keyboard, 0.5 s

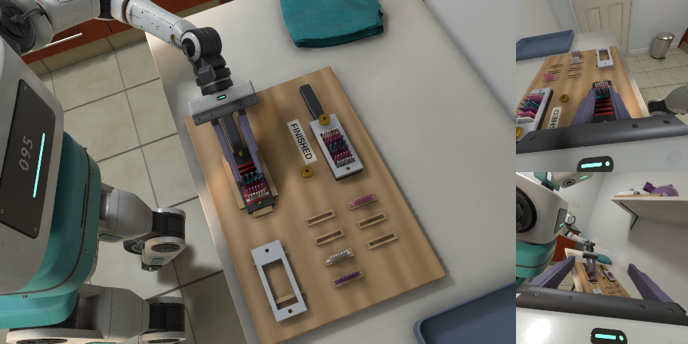R -195 518 -24, 19 7 98, 95 -27 -17, 128. L -95 777 366, 29 54 -79, -94 0 -34, 33. Camera 849, -9 90 42, 100 10 0

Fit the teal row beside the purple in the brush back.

L> f10 x4
